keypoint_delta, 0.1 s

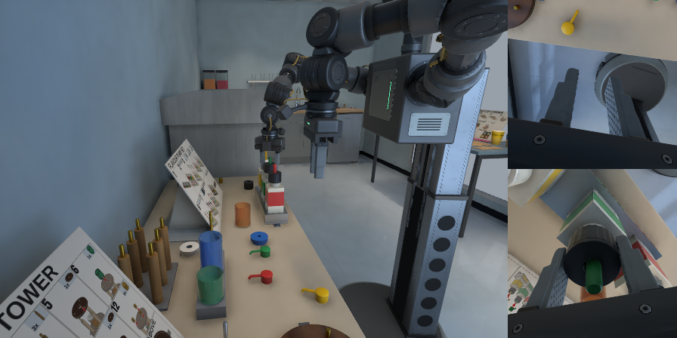R 61 310 1048, 0 100 1, 92 0 -40, 47. L 141 184 590, 0 100 0, -3 0 100, 28. Base. Camera 486, 0 29 96, 100 1 0

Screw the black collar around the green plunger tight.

R499501500527500519475500480 L500500500 B500500500
